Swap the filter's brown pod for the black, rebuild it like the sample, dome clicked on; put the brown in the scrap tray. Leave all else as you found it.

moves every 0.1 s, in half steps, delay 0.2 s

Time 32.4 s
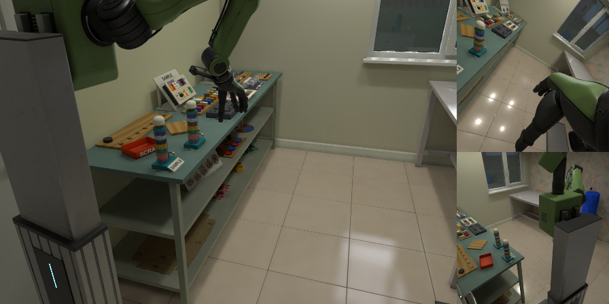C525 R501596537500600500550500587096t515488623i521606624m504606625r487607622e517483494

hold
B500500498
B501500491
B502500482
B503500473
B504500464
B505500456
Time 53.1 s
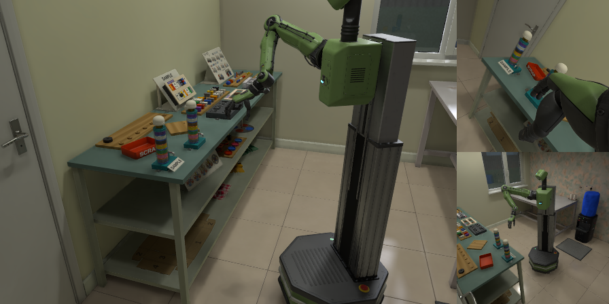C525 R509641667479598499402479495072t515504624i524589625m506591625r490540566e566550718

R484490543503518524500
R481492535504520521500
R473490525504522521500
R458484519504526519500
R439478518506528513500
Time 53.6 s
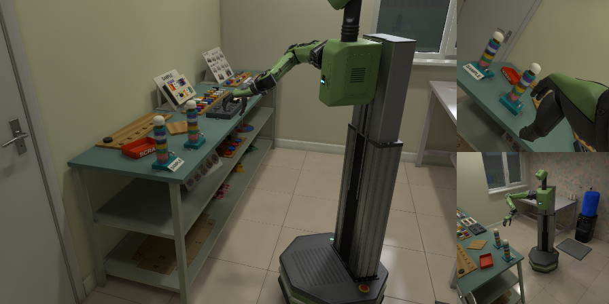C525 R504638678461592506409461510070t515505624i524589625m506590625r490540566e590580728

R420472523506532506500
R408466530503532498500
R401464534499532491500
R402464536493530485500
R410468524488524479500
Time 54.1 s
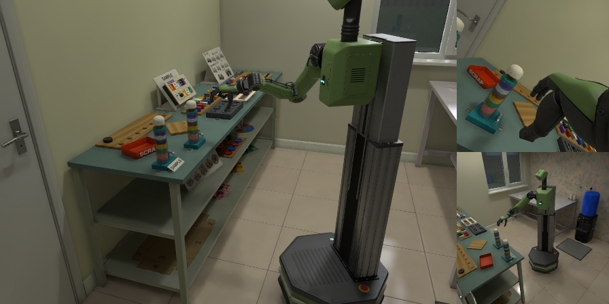C525 R485632684459589520417455532070t515504624i524589625m506590625r490540566e588625705

R415472510486518476500
R421472489483510473500
R429472471481504472500
R438470456482498474500
R449468447483492475500
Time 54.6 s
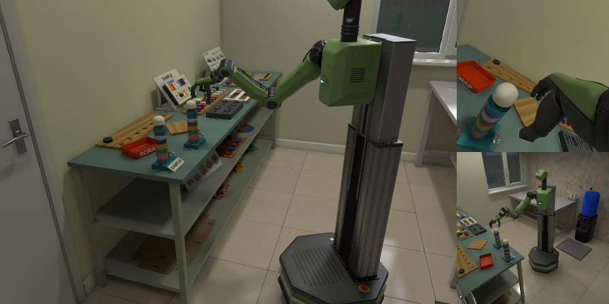C525 R463625685483598513416479551070t515504624i524589625m506590625r490540566e554626681

R465474453487492482500
R480482467492494491500
R492492484
hold
R500500500500500500500
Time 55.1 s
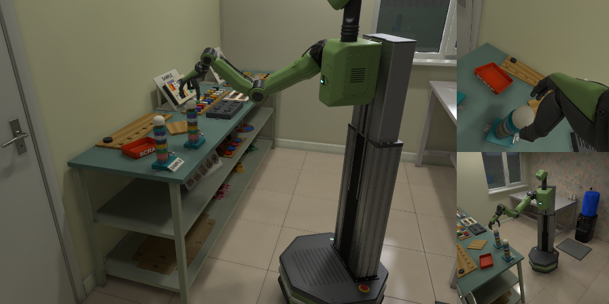C525 R453619674500600500412500547070t515504624i524589625m506590625r490540566e536613667

hold
hold
R501508502t500505500i500496500m500496500
R500520504500502500500i500495500m500495500
R501534506t500505500i500495500m500495500
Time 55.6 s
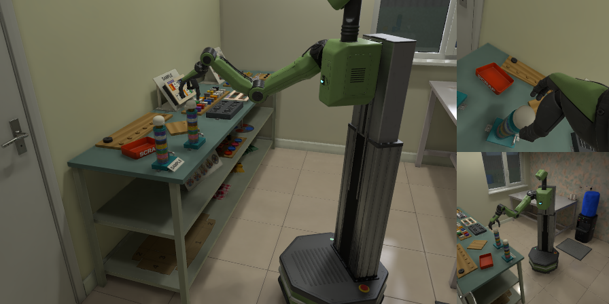C525 R453619674500600500412500547070t515505624i524589625m506589625r490540566e535612666

R502542503500502500500t500505500i500495500m500495500
R501538502500502500500t500505500i500495500m500495500
R500528500i500495500m500495500
R500514500t500504500i500495500m500495500
Rt500504500i500495500m500495500
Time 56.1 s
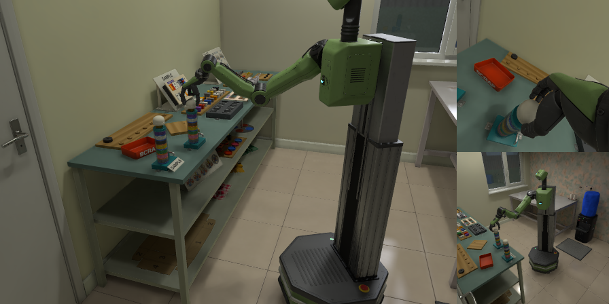C525 R453628675500600500413500549054t515512624i524581625m506581625r490540566e538616667

Rt500504500i500495500m500495500
Rt500499500i500498500m500495500
Rt500509499i499496499m500496499
Rt502528494i499487498m500487496r500500497
Rt504545484i498478494m500479492
Rt505548480i498476493m500477491r500500497
Rt505549479i497473492m499475490r500500497
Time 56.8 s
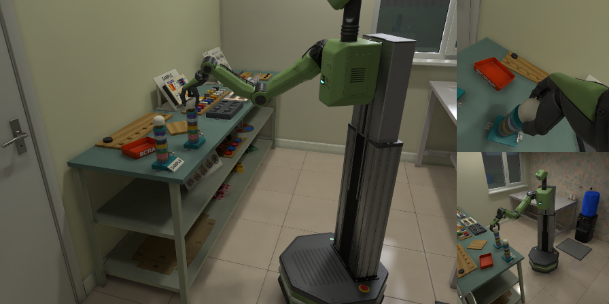C525 R453629675500600500413500549044t515516624i524575625m506575625r490540565e539617667

hold
Rr500500497
R500490500r500501497
R500480500
R500470500r500501497
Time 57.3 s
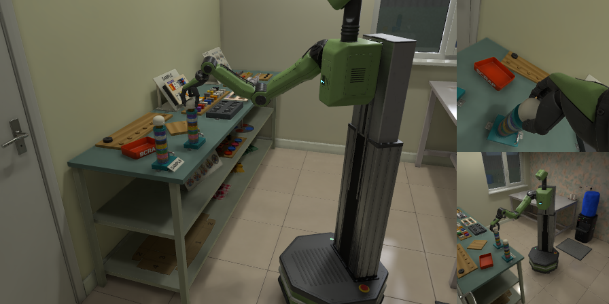C525 R453629675500600500413500549042t515518624i525575625m505575625r490540561e539617667

R503464501
R507462508500504500500
R514458519500508500500r500501499
R531476540500520500500
R547504558500530500500
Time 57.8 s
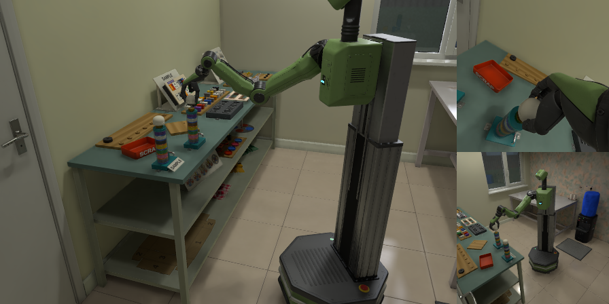C525 R454622675500600500413500550042t515518624i524575625m505575625r490542557e537614668

R553542564500534500500
R548568560500534500500
R539588549499528498500
R532596541501522497500
R528602535502518499500
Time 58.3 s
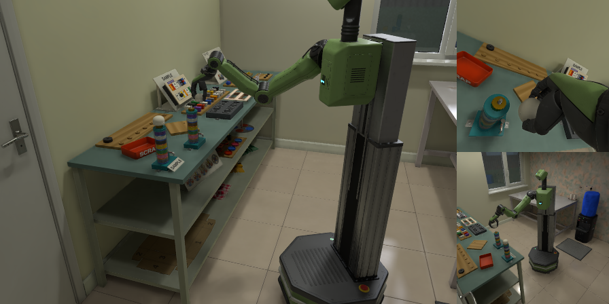C525 R465626689499600500428500570042t515518624i524575625m505575625r490543556e545619678

R525602529500514500500
R524604528500510500500
R521606527
R521606527
R520600525
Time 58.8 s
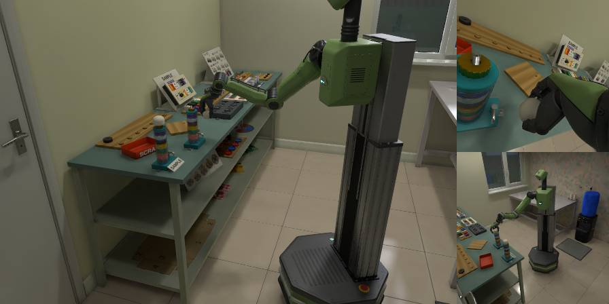C525 R472653698500600500440500580042t515518624i524575625m505575625r490543556e558628683

R515586517500496500500
R507568508500494500500
R504544502501494502500
R502522499501496502500
R502508499
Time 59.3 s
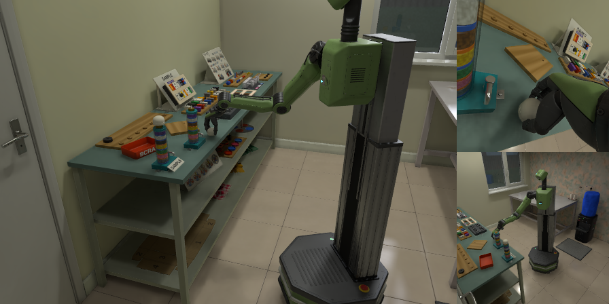C525 R476678704501600500438501579042t515518624i524575625m505575625r490543556e566633683

hold
hold
Rt502526493i498486497m501487496
R498498501t500501500i500499500m500499500
Rt500499500i500502500m500501500
R499498498t500498500i500503500m499503500
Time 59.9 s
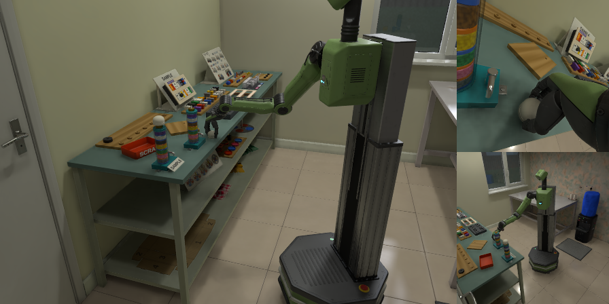C525 R476681704500600500437500577042t515518624i524575625m505575625r490543556e567634683

Rt500498500i500504500m500504500
R499496498t500492499i500507500m500508500r500499502
R500486500500502500500t500493500i500507500m501508500r500499505
R499472498500504500500t500496500i499503500m501504500r500498506
R492448491500504500500m501500500r500498506
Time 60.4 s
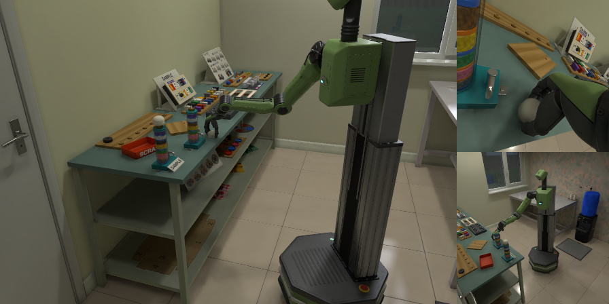C525 R476680704500600500437500578052t515513624i525580625m505580625r490542556e567634683

R485428483t500502500r500499505
R477416474500498500500
R470414467500492500500
R466414462500488500500r500500501
R466414462499486498500
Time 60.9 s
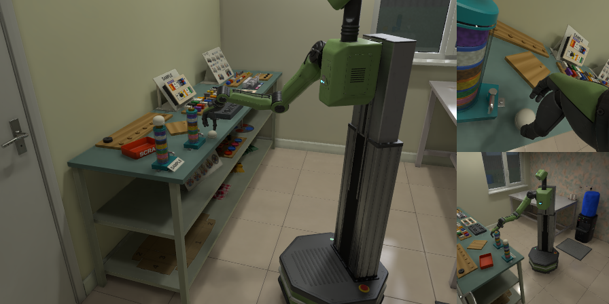C525 R473666700500600500438500579059t515510624i524583625m506584625r490540565e562631683

R468414463499484498500
R468414463500484500500
R469416465500484500500
R470422467500484500500
R473444472500484500500
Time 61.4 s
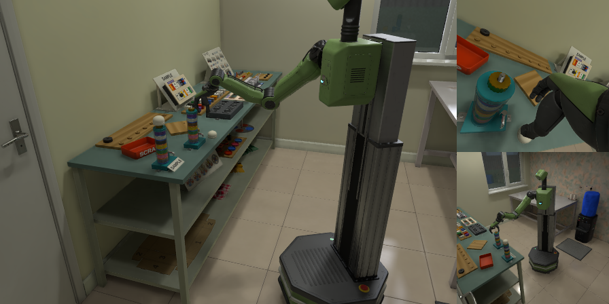C525 R465643691500600500429500570059t515510624i524583625m506584625r490540566e550624678

R480470479500488500500
R490496487
R496514493
R499516498500498500500
hold
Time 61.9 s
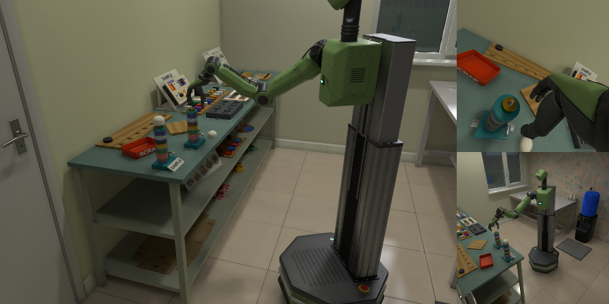C525 R459631684500600500421500561059t515510624i524583625m506584625r490540566e543619673

hold
hold
R500498500t500505500i500495500m500495500
R501498495
R512500469500492500500t500505500i500495500m500495500
R518504440500484500500t500504500i500495500m500495500
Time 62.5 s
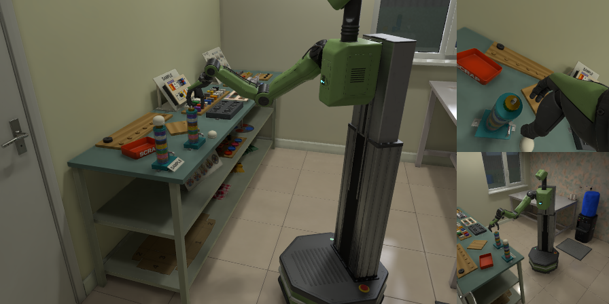C525 R459633684500600500421500561057t515511624i524582625m506583625r490540566e543620673

R496502420500472500500t500504500i500495500m500495500
R466500417500466500500t500504500
R438500428498468501500i503495500
R428500448500478500500t501517497i500485499m502487497r500500498
R446498496500494500500t503535489i499483496m500477493r500500497
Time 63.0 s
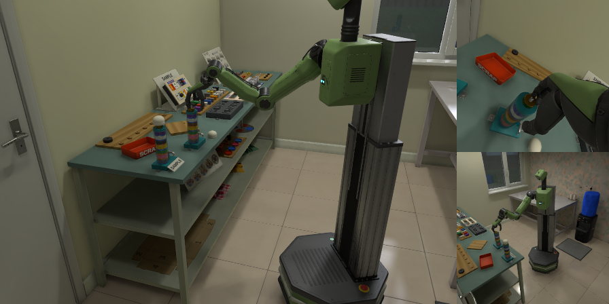C525 R458633673500600500412500547050t515518624i523586626m504580626r490540566e543622667

R472498547500510500500t504541483i498477494m499478492r500500497
R508500584498524501500t499486503i501503501m500507502r500500502
R534500584498532501500
R554498559500530500500
R565508526501522497500t495473505
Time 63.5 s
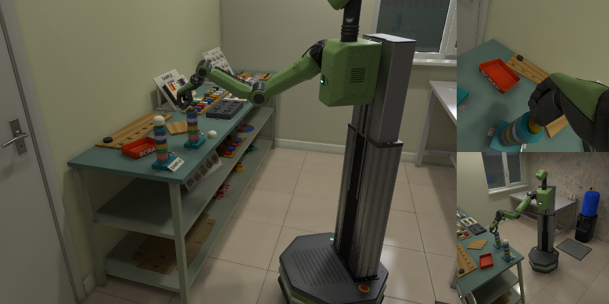C525 R448633675500600500411500546000t518550615i522561622m505558620r490540563e537615666

R552506485500504500500t497483502
R528500450500488500500t499496500
R495500426500474500500t500502500
R465500419500466500500
R440500429499468498500i501491499
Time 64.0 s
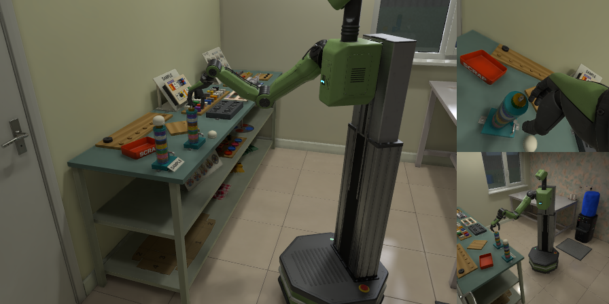C525 R460633677500600500416500554044t514517624i523577626m506574625r490540566e544622669

R436500448499478498500i500488499m501494499
R449496496500494500500t500501500i500497499m501494499
R472500547500510500500i501500500m500499500
R507500582498524501500i500502500
R536500583499532503500
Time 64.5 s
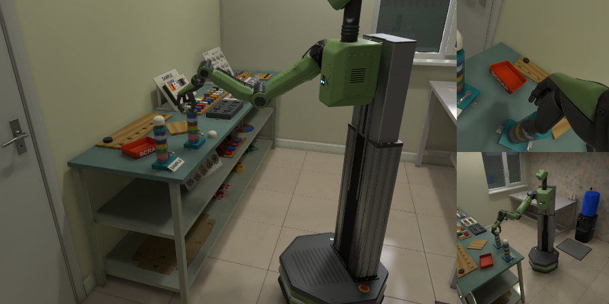C525 R448632666501600500408500539039t515519624i523572625m506574625r490540566e537616662

R557500564503530501500
R562500542502522499500t487509499
R547502497500506500500t494507499
R526502449500488500500t499502500
R492498418502472499500
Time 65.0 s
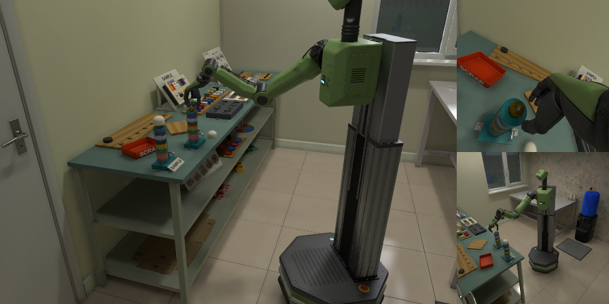C525 R457632683500600500419500559040t516519624i523574625m506574625r490540566e542619672

R464498414502466499500t501499500
R442500428499468498500t501499500i502491500
R437502450499478498500i501489499
R450496498500494500500i501497500m501495499
R475498548500510500500i501500500
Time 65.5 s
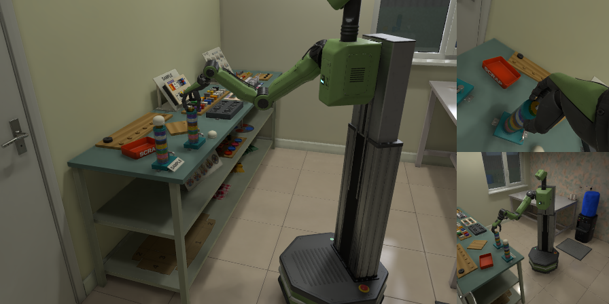C525 R454633669500600500409500542042t514520624i523576625m505578626r490540566e540620664

R509500581498524501500i500502500
R536500586499532503500
R556500566501530502500m500501500
R561502540502522499500t487510499
R548504494500506500500t494507499
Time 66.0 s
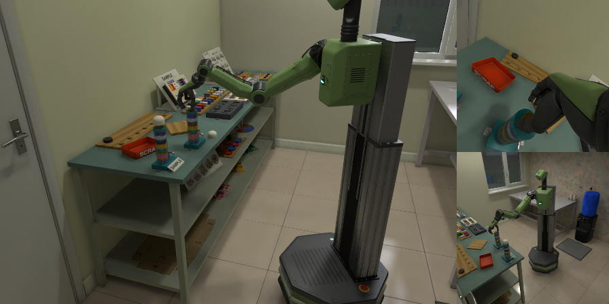C525 R450632678500600499414500551047t527511625i524574625m506573625r490540566e538616668

R526500449500488500500t499502500
R493498420502474499500
R464498417501466497500
R440500429499468498500t501499500i501491500
R437502450500478500500i500489499m501493499
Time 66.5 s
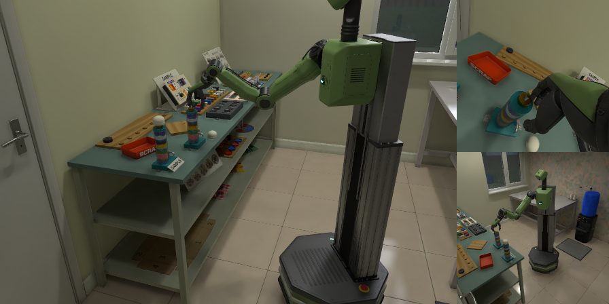C525 R459632676500600501415499552043t514520624i522583626m506574625r490540566e544622669

R452498499501494502500i500497500
R475498548500510500500
R509500581498524501500i500501500
R535500584498532501500i500501500
R557500564500530500500t493502500
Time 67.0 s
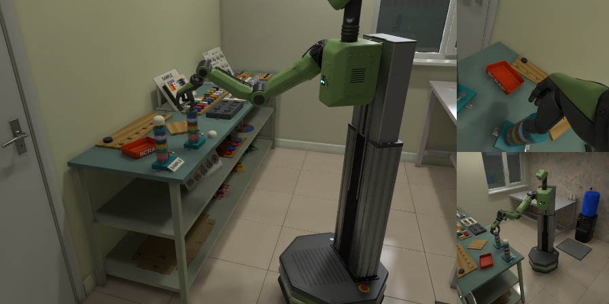C525 R447632673501600500410500543039t516519624i524573625m506573625r490540566e537615665

R561502540502522499500t487510499
R547504497500506500500
R524502451500488500500t499502500
R493498420502474499500
R465498416500466500500t501499500
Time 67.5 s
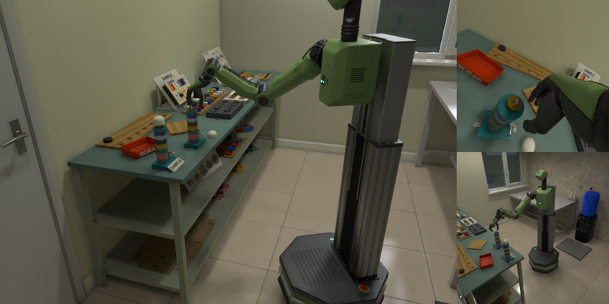C525 R460633681499600500419500558038t514521624i524574625m506573625r490540566e544622671

R443500429499468498500t501499500
R437500450499478498500i501489499
R451496497500494500500i500497500m501495499
R475498548501510502500i500500501m501499500
R514502585499526503500i500502500
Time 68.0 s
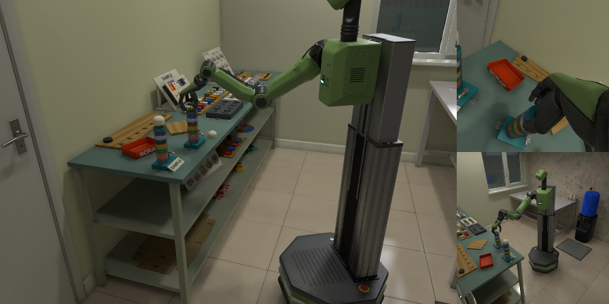C525 R450632666501600500408501539039t515520624i524574625m506574625r490540566e538618662

R542500589498534501500i500501500m500501500
R538500559502524499500
R514500531t490510500
Rt497505500
R499502498t499502500
